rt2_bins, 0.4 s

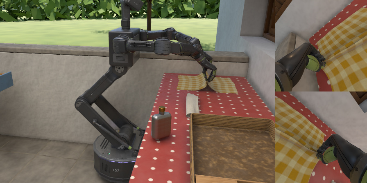R 620 -129 76, 3 -1 -100, 100 0 3, 0, tips 15 30 123, 21 44 123, 5 46 125, -12 47 122, -27 49 109. L 616 163 75, 2 -1 -100, -100 0 -2, 1, tips 16 -30 124, 21 -45 124, 3 -46 125, -12 -47 122, -28 -49 109. Base. Camera 461 -1816 565, -18 93 -33, 98 19 1

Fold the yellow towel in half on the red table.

0 129 128 127 128 128 128 255 128 128 128 128 128 128 128 128 128 128 128 128 128 128 128 128 128 127 128 128 128 255 128 128 128 128 128 128 128 128 128 128 128 128 128 128 128 128 128 128
